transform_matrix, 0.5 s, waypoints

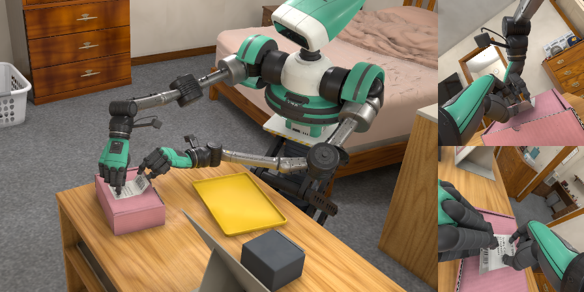R 741 -222 904, 0 0 -100, 86 50 0, 17, tips 14 24 125, 15 69 125, 7 43 74, -10 41 65, -22 39 59. L 678 -189 930, 71 -41 -57, -57 15 -81, 9, tips 14 -30 124, 16 -62 125, 7 -45 67, -10 -41 60, -22 -40 54. Base. Camera 1579 638 1717, -73 -47 -49, -57 82 7
right matrix: -0.505 0.863 0.004 0.741 0.863 0.505 0.000 -0.222 -0.002 0.003 -1.000 0.904; gripper: 0.017; thumb: 0.014 0.024 0.125; index: 0.015 0.069 0.125; middle: 0.007 0.043 0.074; ring: -0.010 0.041 0.065; little: -0.022 0.039 0.059
left matrix: -0.418 -0.565 0.711 0.678 -0.900 0.151 -0.409 -0.189 0.124 -0.811 -0.572 0.930; gripper: 0.009; thumb: 0.014 -0.030 0.124; index: 0.016 -0.062 0.125; middle: 0.007 -0.045 0.067; ring: -0.010 -0.041 0.060; little: -0.022 -0.040 0.054
base: 0.000 0.000 0.000

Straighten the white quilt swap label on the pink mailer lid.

right matrix: -0.502 0.865 -0.002 0.741 0.865 0.502 -0.001 -0.223 0.000 -0.002 -1.000 0.890; thumb: 0.019 0.024 0.125; index: 0.015 0.069 0.126; ring: -0.010 0.041 0.066; little: -0.021 0.039 0.059
left matrix: -0.418 -0.568 0.709 0.682 -0.900 0.150 -0.410 -0.190 0.127 -0.809 -0.574 0.933; gripper: 0.026; thumb: 0.016 -0.016 0.123; index: 0.015 -0.072 0.125; middle: 0.006 -0.045 0.071; ring: -0.010 -0.041 0.064; little: -0.021 -0.039 0.060
